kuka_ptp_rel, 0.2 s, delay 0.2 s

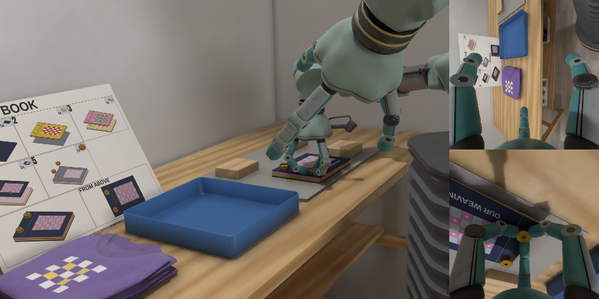R joints 63 62 -59 123 -143 128 131, 397 -319 26, 0 0 -100, 51 86 0, 19, tips 0 -18 131, 15 8 131, -15 10 131. L joints 139 -9 112 116 20 134 33, 405 289 283, 33 -66 -68, -91 -2 -41, 142, tips 0 82 147, 71 -41 147, -71 -41 147. Torso joints 258. Base. Camera 441 946 411, 13 -96 -24, -99 -12 -5

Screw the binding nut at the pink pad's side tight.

R: PTP_REL {A1 -0.40, A2 -0.06, A3 0.47, A4 0.36, A5 -0.72, A6 0.35, A7 2.78}
R: GRIP(4.4)
